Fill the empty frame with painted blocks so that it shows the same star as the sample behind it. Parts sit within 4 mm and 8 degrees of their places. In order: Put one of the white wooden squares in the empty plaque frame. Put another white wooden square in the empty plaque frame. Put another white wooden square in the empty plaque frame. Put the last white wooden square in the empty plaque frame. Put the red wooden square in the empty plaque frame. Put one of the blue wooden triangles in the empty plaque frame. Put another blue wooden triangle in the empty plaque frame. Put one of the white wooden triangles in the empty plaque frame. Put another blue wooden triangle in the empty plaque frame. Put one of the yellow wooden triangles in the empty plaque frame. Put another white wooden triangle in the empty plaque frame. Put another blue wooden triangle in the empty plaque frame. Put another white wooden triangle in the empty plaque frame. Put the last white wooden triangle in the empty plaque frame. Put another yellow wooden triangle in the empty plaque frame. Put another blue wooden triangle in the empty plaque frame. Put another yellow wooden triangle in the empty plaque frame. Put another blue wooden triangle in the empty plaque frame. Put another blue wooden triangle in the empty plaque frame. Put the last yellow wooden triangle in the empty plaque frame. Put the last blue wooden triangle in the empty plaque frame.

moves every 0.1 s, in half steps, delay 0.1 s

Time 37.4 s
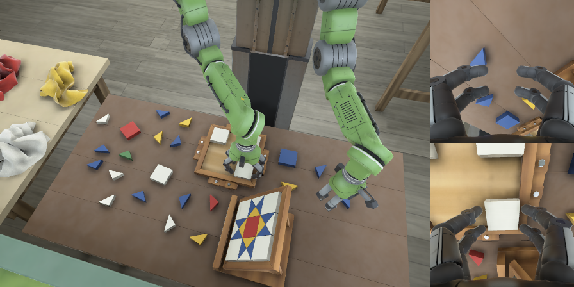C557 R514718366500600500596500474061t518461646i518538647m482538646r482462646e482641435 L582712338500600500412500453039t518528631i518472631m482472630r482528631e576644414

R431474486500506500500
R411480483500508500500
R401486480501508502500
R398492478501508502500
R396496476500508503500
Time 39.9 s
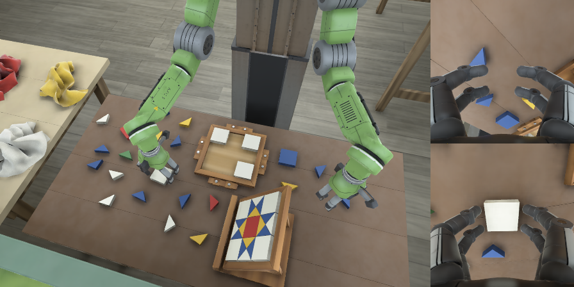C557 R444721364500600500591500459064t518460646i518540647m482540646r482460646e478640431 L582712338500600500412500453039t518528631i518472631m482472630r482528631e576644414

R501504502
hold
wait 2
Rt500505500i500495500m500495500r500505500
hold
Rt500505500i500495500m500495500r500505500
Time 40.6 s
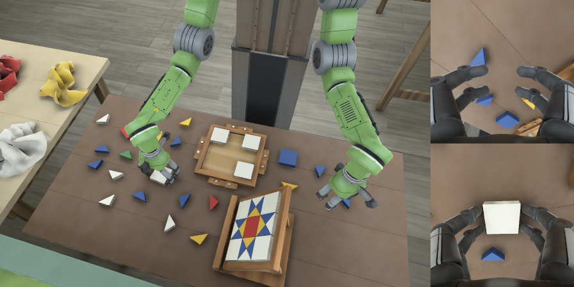C557 R444723364500600500591500459063t518461646i518540647m482539646r482461646e478641431 L582712338500600500412500453039t518528631i518472631m482472630r482528631e576644414

Rt500501500i500498500m500498500r500502500
Rt500505499i500492499m500492499r500508499
Rt500510498i500485497m500485497r500515497
Rt500512498i500482497m500483497r500518497
Ri500484497
hold
Rr500516497
Rt500510498
hold
Ri500486497m500485497r500515497
R501488502
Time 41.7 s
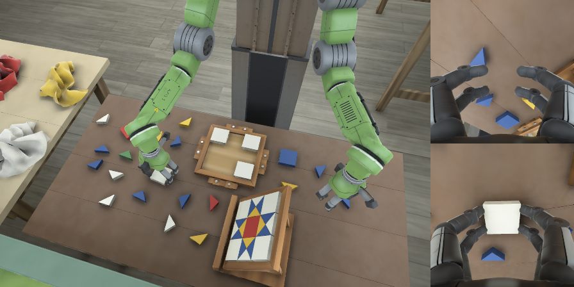C557 R444723364500600500591500459052t518466646i518534646m482534646r482466646e478641431 L582712338500600500412500453039t518528631i518472631m482472630r482528631e576644414

R503470500t500509498m500486497r500514497
R518458487
R540456471
R565464463502498499500t500510498i500485497m500485497r500515497
R582474460500496500500e503488488
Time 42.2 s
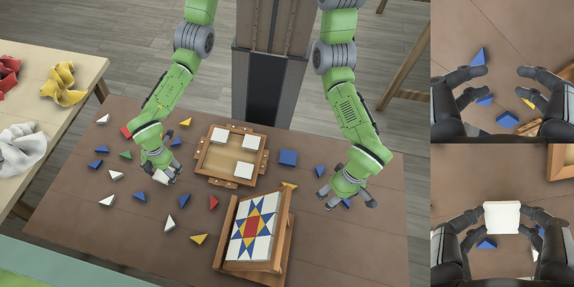C557 R450715360500600500591500459052t518466646i518534646m482534646r482466646e478639431 L582712338500600500412500453039t518528631i518472631m482472630r482528631e576644414

R590488481499494498500
R592500517499492498500
R588504550500490497500
R582500569499488498500
R575498569499488498500
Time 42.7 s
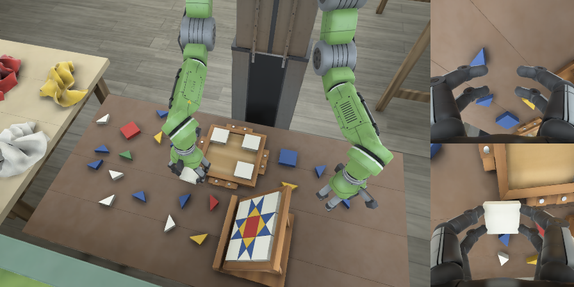C557 R473713362499600500594501466052t518466646i518534646m482534646r482466646e481638436 L582712337500600500412500453039t518528631i518472631m482472630r482528631e576644414

R566500561500490497500
R549508544500492497500
R530514528502494499500
R514514512
R506508505
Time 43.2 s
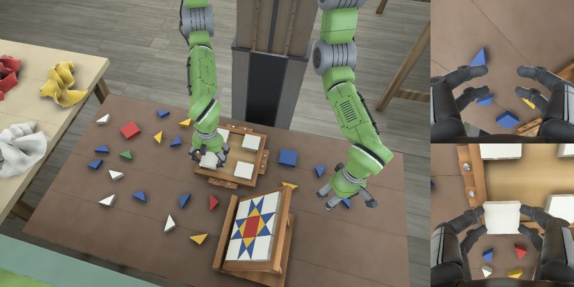C557 R486714374499600500596501473052t518466646i518534646m482534646r482466646e480637449 L582712338500600500412500453039t518528631i518472631m482472630r482528631e576644414

hold
hold
R498498501499500498500
hold
hold
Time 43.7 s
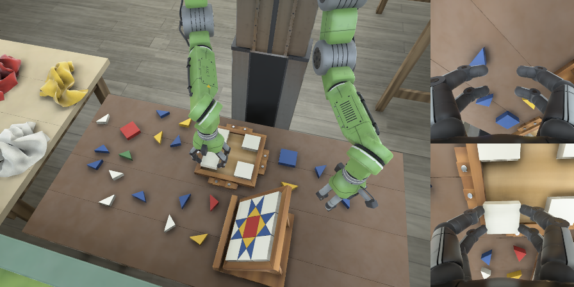C557 R487715374500600500596500473052t518466646i518534646m482534646r482466646e480637450 L582712338500600500412500453039t518528631i518472631m482472630r482528631e576644414

R501502502
R501506502
R501510502
R501510502
R501510502
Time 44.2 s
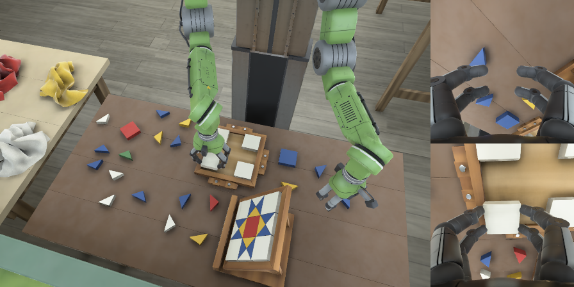C557 R487716374500600500596500473052t518466646i518534646m482534646r482466646e480638450 L582712338500600500412500453039t518528631i518472631m482472630r482528631e576644414

R500510503
R498510501
R500508500
R500506500
R497502500
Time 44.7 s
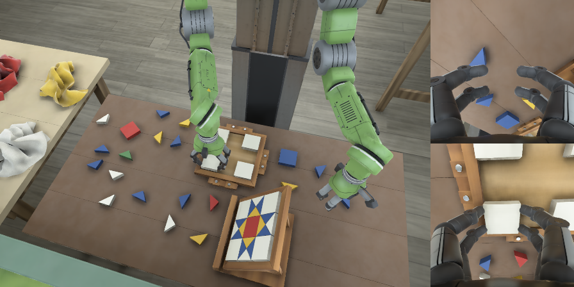C557 R487719374500600500596500473052t518466646i518534646m482534646r482466646e480639449 L582712338500600500412500453039t518528631i518472631m482472630r482528631e576644414

R494500499
hold
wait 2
R498502501t500505499i500493499m500492499r500508499
Rt500501500i500499500m500499500r500501500
Rt500499500i500501500m500501500r500499500
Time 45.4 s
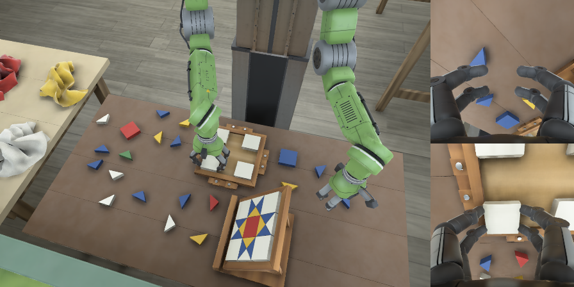C557 R486720374500600500596500473053t518466646i518534646m482534646r482466646e480639449 L582712338500600500412500453039t518528631i518472631m482472630r482528631e576644414

Rt500498500i500501500m500501500r500498500
Rt500498500i500502500m500502500r500498500
R500496500t500497500i500502500m500502500r500497500
R495484496t500496500i500504500m500504500r500496500
R486470488500504500500t500497500m500503500
R467464465500512500500
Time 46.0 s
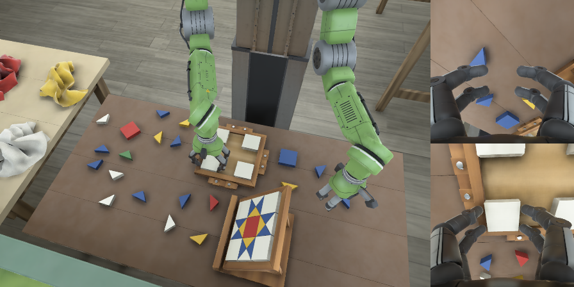C557 R486718374500600500596500473060t518462646i518538647m482538646r482462647e480639449 L582712338500600500412500453039t518528631i518472631m482472630r482528631e576644414

R443468442500518500500i500501500
R426474432501520502500
R413480435501520502500
R405488451500518500500
R396494469498518501500
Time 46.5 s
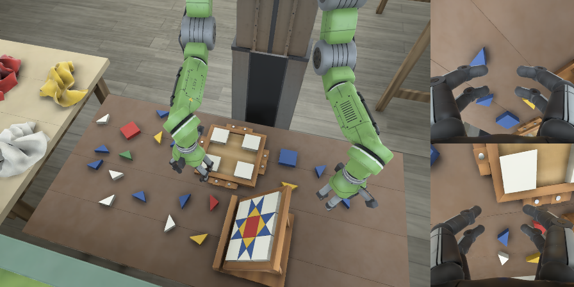C557 R473711361500600500592500461064t518460646i518540647m482540646r482460647e481638435 L582712338500600500412500453039t518528631i518472631m482472630r482528631e576644414

R392500494500518503500e481492467
R391502513500516503500
R394506530500514503500
R399508544500514503500
R402510556501514502500
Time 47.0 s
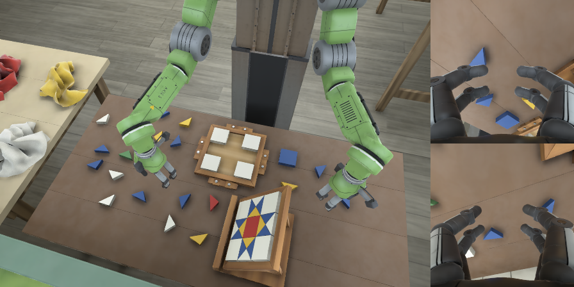C557 R442711358501600500584499446064t518460646i518540647m482540646r482460647e476637427 L582712338500600500412500453039t518528631i518472631m482472630r482528631e575644414

R408508564501514502500
R418506574501514502500
R428502585500514503500
R441498595500514503500
R454496603501514502500
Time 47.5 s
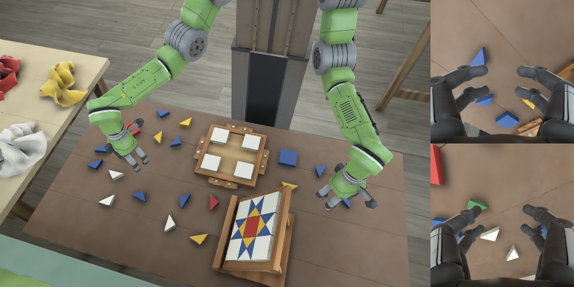C557 R420713373501600500577499436064t518460646i518540647m482540646r482460647e472638429 L582712337500600500412500453039t518528631i518472631m482472630r482528631e576644414

R466492609501514502500
R476492609503516500500
R484496601504514502500e524490520
R491502586504512502500
R496508560501508502500
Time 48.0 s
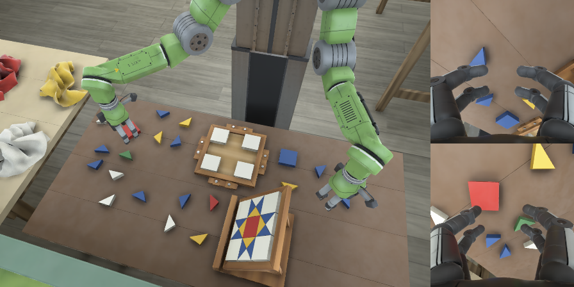C557 R409712403501600499567499426064t518460646i518540647m482540646r482460647e477637436 L582712338500600500412500453039t518528631i518472631m482472630r482528631e576644414

R499510536501506502500
R500508517
hold
hold
hold
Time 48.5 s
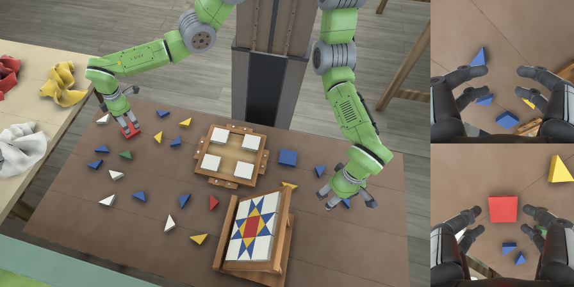C557 R408713412500600500563500423064t518460646i518540647m482540646r482460647e480637437 L582712338500600500412500453039t518528631i518472631m482472630r482528631e576644414

R503516500
R504530499
R504540499
R501540502
R501528502
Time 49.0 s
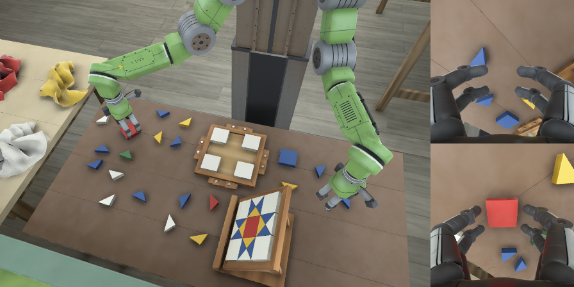C557 R409719411500600500563500423064t518460646i518540647m482540646r482460647e479638437 L582712338500600500412500453039t518528631i518472631m482472630r482528631e576644414

R500512500
hold
R501500502
hold
hold
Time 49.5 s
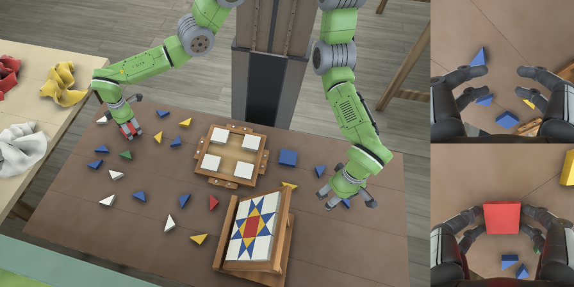C557 R409723411500600500563500423064t518460646i518540647m482540646r482460647e478639436 L582712338500600500412500453039t518528631i518472631m482472630r482528631e576644414

Rt500505500i500495500m500495500r500505500
hold
Rt500505500i500495500m500495500r500505500
Rt500501500i500498500m500498500r500502500
Rt500505499i500492499m500492499r500508499
Rt500510498i500486497m500486497r500514497
Rt500512498i500482497m500482497r500518497
Ri500484497
Rm500484497r500516497
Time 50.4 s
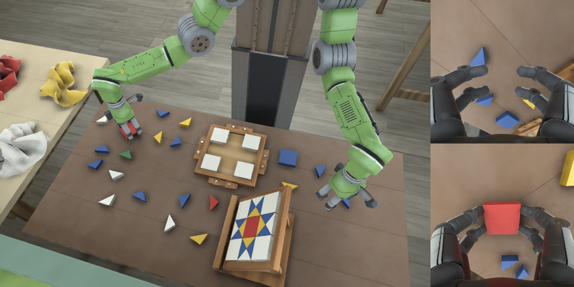C557 R409723411500600500563500423052t518466646i518534646m482534646r482466646e479639436 L582712338500600500412500453039t518528631i518472631m482472630r482528631e576644414

hold
Rt500510498i500485497m500485497
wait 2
R500480497i500486497m500486497r500515497
R501462487500498500500t500509498
R499454458500492500500
R503458429499486498500
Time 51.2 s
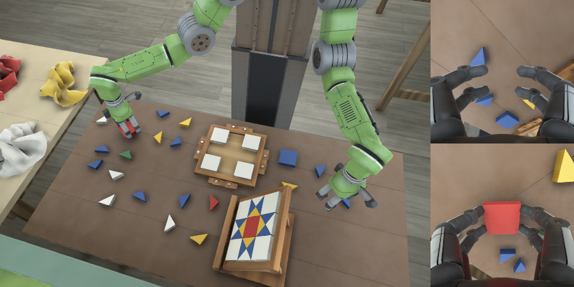C557 R408718409500600500564500423052t518466646i518534646m482534646r482466647e479639437 L582712338500600500412500453039t518528631i518472631m482472630r482528631e576644414

R509464407499484498500
R518474398500484500500
R532484398500484500500
R547492402499484498500
R563498410499486498500
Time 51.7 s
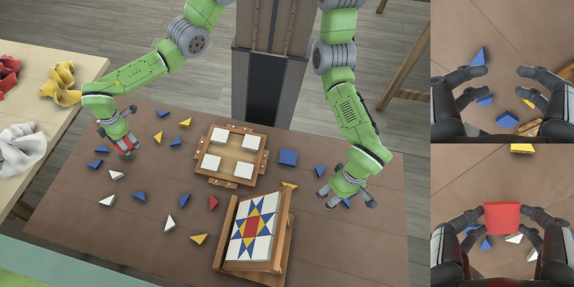C557 R413711384499600501575501433052t518466646i518534646m482534646r482466647e474637432 L582712338500600500412500453039t518528631i518472631m482472630r482528631e576644414

R574502419497486500500
R584504429497484500500e510498490
R591506434497484500500
R595506443499484498500
R598504451499484498500
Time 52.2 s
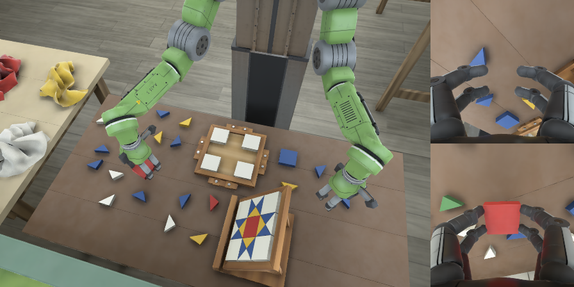C557 R434712363499600501583501444052t518466646i518534646m482534646r482466647e475637428 L582712338500600500412500453039t518528631i518472631m482472630r482528631e576644414

R603502462499486498500
R609500473498486497500
R610498492498486497500
R610498509499486498500
R607498528499488498500
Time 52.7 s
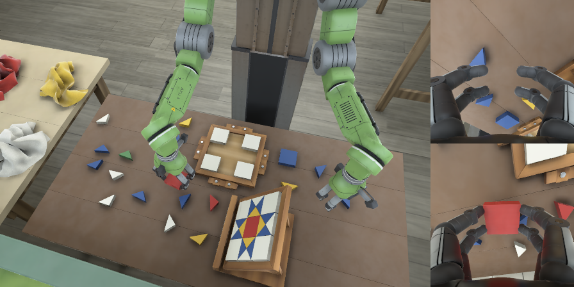C557 R462712356499600500590501456052t518466646i518534646m482534646r482466647e479638429 L582712337500600500412500453039t518528631i518472631m482472630r482528631e576644414

R600498546499488498500
R593498561499488498500
R589500569500488497500e494490564
R586502574500488497500e486490559
R581502574500488497500e478492555
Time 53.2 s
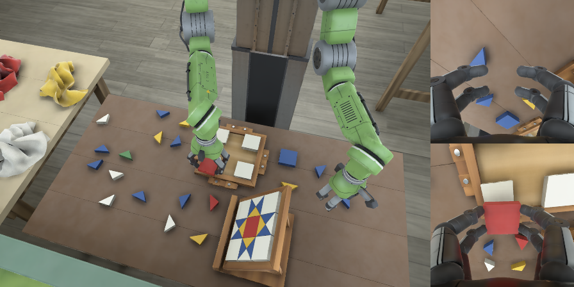C557 R488712369499600500594501466052t518466646i518534646m482534646r482466647e480638443 L582712338500600500412500453039t518528631i518472631m482472630r482528631e576644414

R572506569500490497500e473496544
R561510560500492497500e474496532
R542514544e480498517
R522516526
R509512513
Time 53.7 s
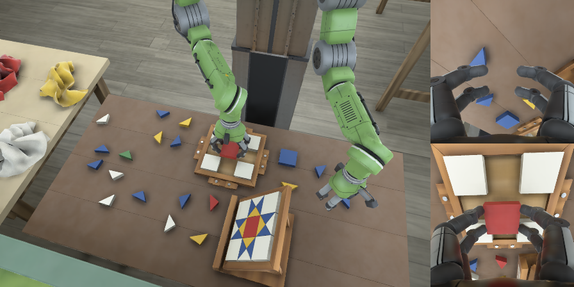C557 R504714383499600500596500473052t518466646i518534646m482534646r482466647e474637453 L582712338500600500412500453039t518528631i518472631m482472630r482528631e576644414

hold
hold
hold
R500502503
R501506502500502500500
R500508500500504500500
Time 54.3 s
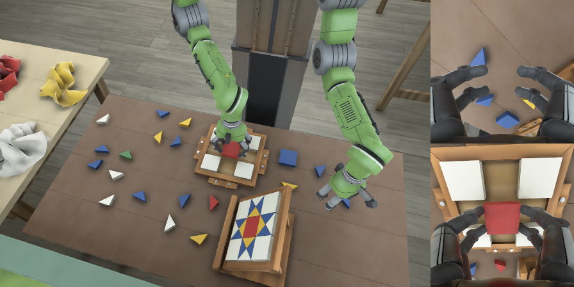C557 R504715384500600500596500473052t518466646i518534646m482534646r482466647e474637453 L582712338500600500412500453039t518528631i518472631m482472630r482528631e576644414

R500510500
R498510501
R498510501500498500500
R500510500
R501508502
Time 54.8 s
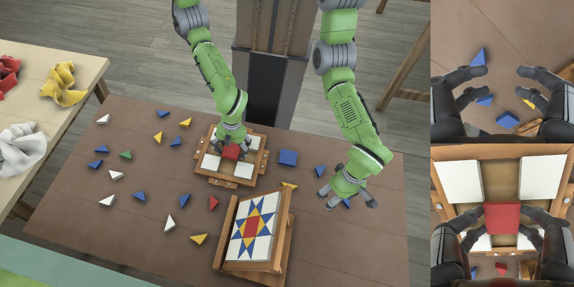C557 R504718384500600500596500472052t518466646i518534646m482534646r482466647e474638453 L582712338500600500412500453039t518528631i518472631m482472630r482528631e576644414

R500508503500498500500
R500508503
R501506502500498500500
hold
hold
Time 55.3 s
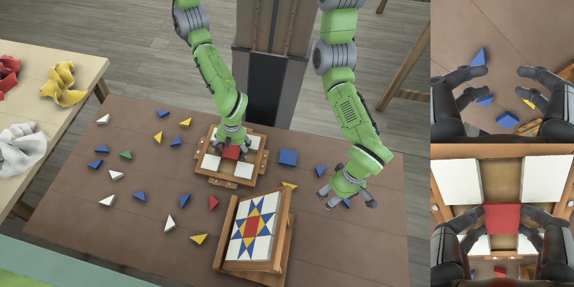C557 R504720384500600500596500473052t518466646i518534646m482534646r482466647e474638452 L582712338500600500412500453039t518528631i518472631m482472630r482528631e576644414

hold
R498500501t500505499i500492499m500492499r500508499
Rt500499500i500499500m500499500r500501500
Ri500501500m500501500r500499500
R500500500t500499500i500502500m500502500r500499500
Rt500498500i500502500m500502500r500498500
R501498502i500502500m500502500
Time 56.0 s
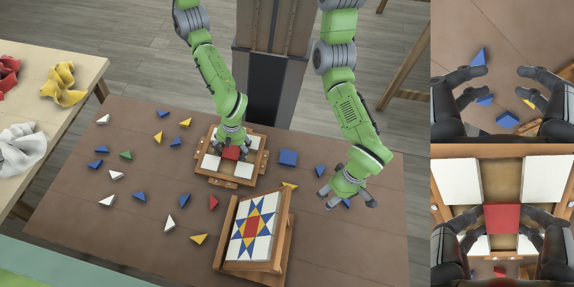C557 R504720384500600500596500473056t518464646i518536646m482536646r482464647e474638452 L582712338500600500412500453039t518528631i518472631m482472630r482528631e576644414

R501486502
R500474503r500498500
R498470501r500499500
R498474501
hold
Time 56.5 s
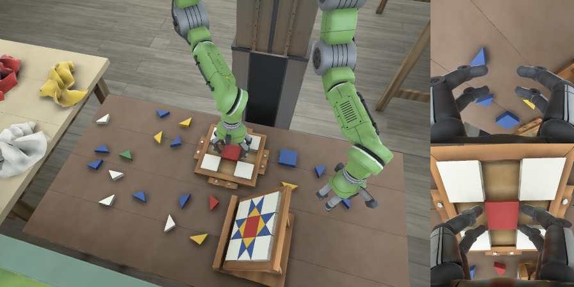C557 R504716384500600500596500473059t518462646i518538646m482538646r482462647e474637453 L582712338500600500412500453039t518528631i518472631m482472630r482528631e576644414

R500498500
hold
R501502502
hold
hold
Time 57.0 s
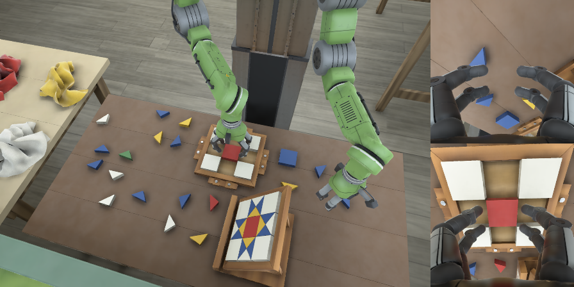C557 R504715384500600500596500473059t518462646i518538646m482538646r482462647e474637453 L582712338500600500412500453039t518528631i518472631m482472630r482528631e576644414

Rt500499500i500501500m500501500
Rt500494502i500506501m500506501r500494501
Rt500483504i500517503m500517503r500483503
Rt500473502i500528501m500528501r500472501
Rt500474499i500530499m500530499r500471499
Rt500481497r500479497
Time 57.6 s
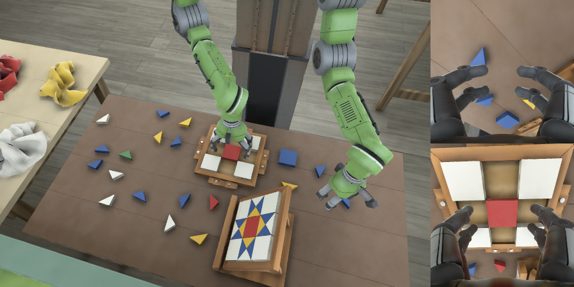C557 R504715384500600500596500473091t518446650i518553649m482553649r482447650e474637453 L582712338500600500412500453039t518528631i518472631m482472630r482528631e576644414

Rt500489498
Rt500495499
hold
R499496498t500506500i500498500m500498500r500503500
R489486488500506500500t500512500i500492500m500492500r500508500
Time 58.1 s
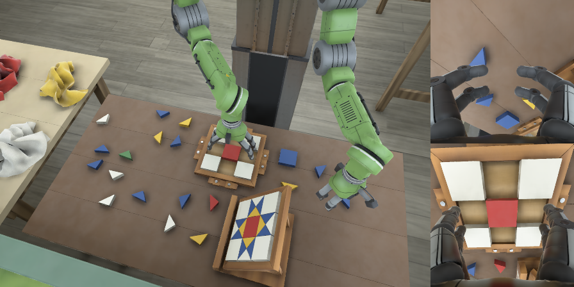C557 R504715384500600500596500473126t518426647i518574647m482574647r482426647e474637453 L582712338500600500412500453039t518528631i518472631m482472630r482528631e576644414

R477474472498512501500t500512500i500489500m500489500r500512500
R458466452498520501500t500509499i500490499m500490499r500511499
R437464437500526500500t500506499i500490499m500490499r500511499
R424476429500528500500t500505500i500490500m500490500r500511500
R415492431500528500500t500505500i500488500m500488500r500512500
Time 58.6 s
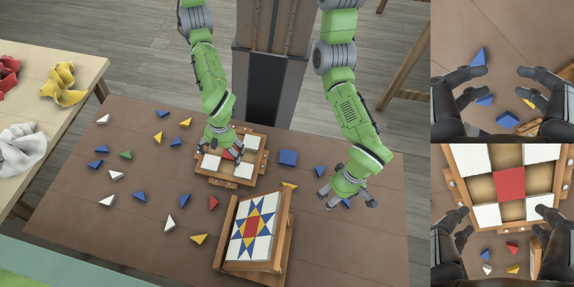C557 R494708373501600500591499458101t518442647i518558647m482558647r482443646e478636449 L582712338500600500412500453039t518528631i518472631m482472630r482528631e576644414

R407504434500528503500t500506500i500488500m500488500r500513499
R402510440500528503500t500507500i500489498m500489498r500512495
R399512450500526503500t500507500i500488492m500488492r500512489
R396512459498526501500t500508500i500488487m500488487r500513486
R392510470498526501500t500508497i500488486m500488486r500511489e484496450
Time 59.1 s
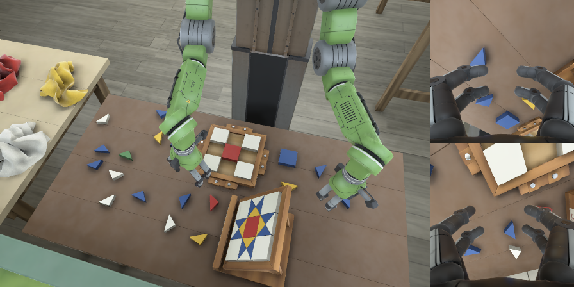C557 R469709357501600500578499437072t518451647i518540642m482540642r482463639e481638434 L582712337500600500412500453039t518528631i518472631m482472630r482528631e576644414

R388510482500524503500t500509493i500491491m500491491r500504494
R387508498500522503500t500509489i500497496m500497496r500503498
R387506511500522503500t500512487i500497499m500497499r500502499
R389504521501522502500t500510491i500499499m500499499r500501499
R390502528501520502500t500504501i500494498m500494498r500505498
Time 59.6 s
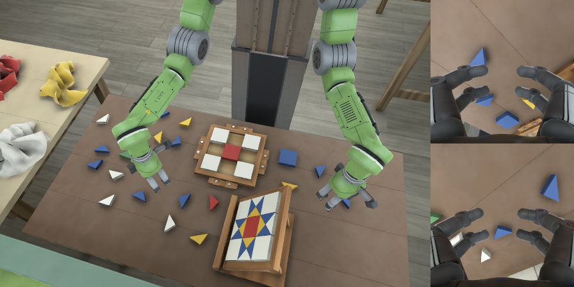C557 R439712355501600500562499422045t518468634i518529631m482529631r482471631e474638424 L582712338500600500412500453039t518528631i518472631m482472630r482528631e576644414

R391500534500520503500t500494505i500499500m500499500r500501500
R391500537500518503500t500499499
R393500540501518502500t500503495
R395500542501516502500
R396502544501514502500t500499499i500499500m500499500
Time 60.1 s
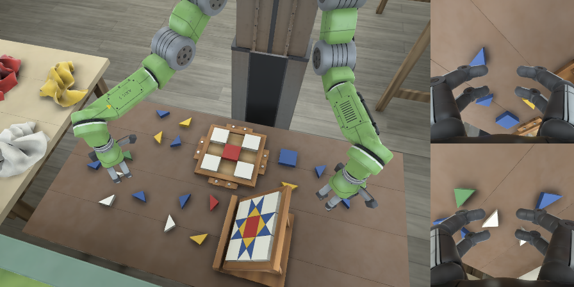C557 R410712364501600500548499412041t518470632i518527631m482527631r482473630e464637419 L582712338500600500412500453039t518528631i518472631m482472630r482528631e575644414

R396502544501514502500t500502499i500501500m500501500
R407504538500512503500
R420508533500510503500i500501500m500501500
R446512524501508502500
R471512514
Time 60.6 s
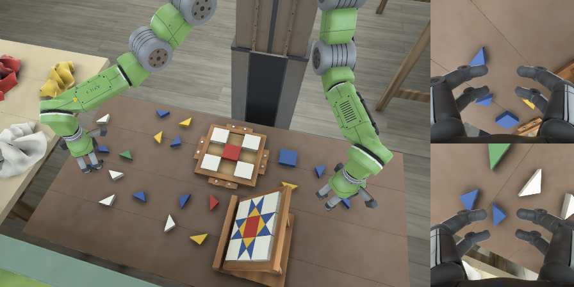C557 R385714374501600500538499408040t518472631i518528631m482528631r482473630e449634416 L582712338500600500412500453039t518528631i518472631m482472630r482528631e575644414

R490508507
hold
hold
hold
hold
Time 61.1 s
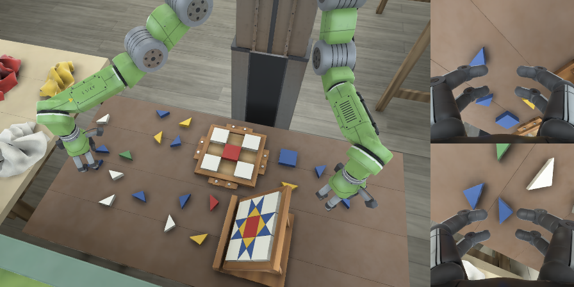C557 R383715375500600500537500407040t518472630i518528631m482528631r482473630e446634415 L582712338500600500412500453039t518528631i518472631m482472630r482528631e576644414

hold
R501514502t500505500i500495500m500495500r500505500
R503530500
R503538500i500495500m500495500
R503538500t500502500i500495500m500495500r500505500
R503528500i500495500m500495500r500505500
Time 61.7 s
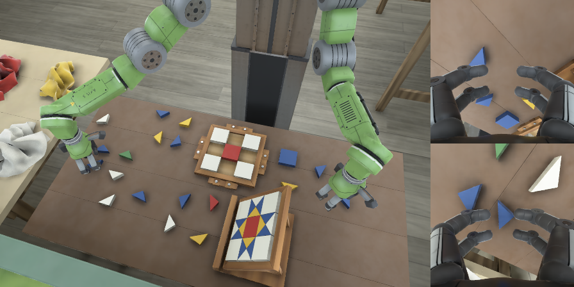C557 R383721375500600500537500407031t518477631i518524631m482524631r482477630e445634414 L582712338500600500412500453039t518528631i518472631m482472630r482528631e575644414

R501512502t500502500i500495500m500495500r500505500
Rt500503500i500495500m500495500r500505500
Rt500504500i500495500m500495500r500505500
Rt500504500i500495500m500495500r500505500
Rt500504500i500495500m500495500r500505500
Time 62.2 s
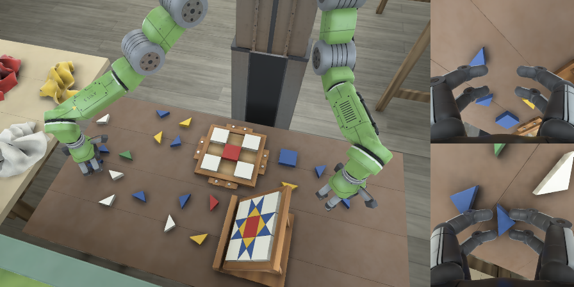C557 R383725375500600500537500407020t518480631i518517631m482517631r482484630e444635414 L582712338500600500412500453039t518528631i518472631m482472630r482528631e576644414

Rt500504500i500495500m500495500r500505500
Rt500504500i500495500m500495500r500505500
Rt500504500i500495500m500495500r500505500
Rt500501499i500498499m500498499r500502499
Rt500503497i500494496m500494496r500506496
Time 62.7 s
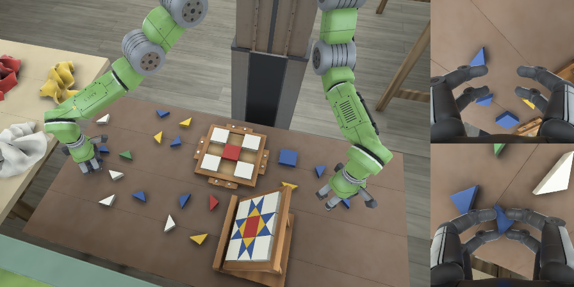C557 R383725375500600500537500407011t518485631i518512632m482512632r482488631e444635414 L582712338500600500412500453039t518528631i518472631m482472630r482528631e575644414

Rt500505495i500490493m500490493r500509493
Rt500506496r500510494
hold
R503496500
R507480500
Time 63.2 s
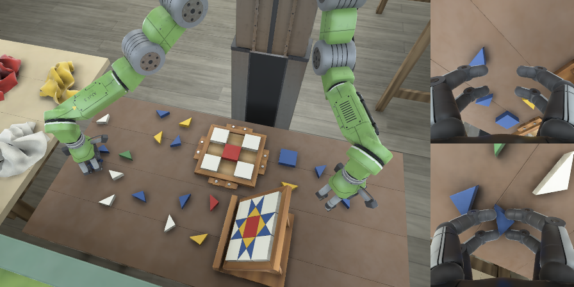C557 R383725375500600500537500407011t518485630i518512631m482512631r482488631e444635414 L582712338500600500412500453039t518528631i518472631m482472630r482528631e575644414

R515462497498496501500e517492507
R543452488500490500500e539496513
R574452479500484500500e558504515
R595460471500480500500
R605470468500478500500
